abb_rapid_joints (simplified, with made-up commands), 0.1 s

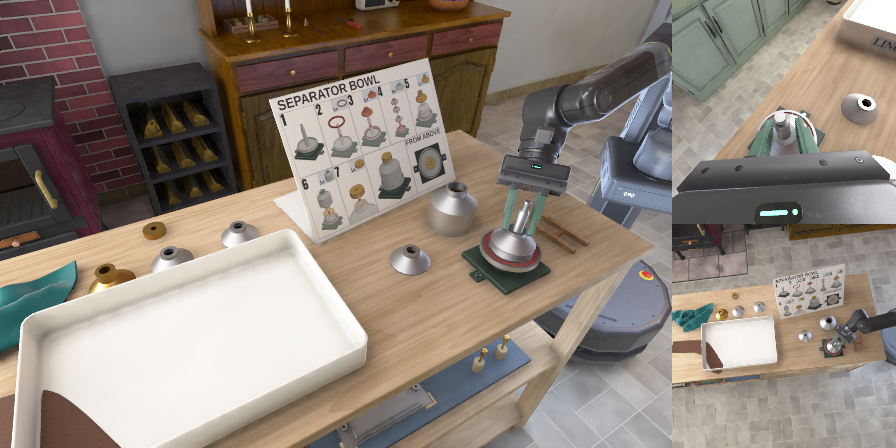R joints 30 54 44 31 46 133, 763 -381 101, 70 2 -71, 3 -100 0, 31. Torso joints 374. Base. Camera 1406 -446 574, -69 -32 -64, -42 91 0
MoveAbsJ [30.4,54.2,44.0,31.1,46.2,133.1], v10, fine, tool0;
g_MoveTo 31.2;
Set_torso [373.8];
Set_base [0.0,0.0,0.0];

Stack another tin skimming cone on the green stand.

MoveAbsJ [30.4,54.5,44.4,31.4,45.7,132.7], v60, fine, tool0;
g_MoveTo 60.2;
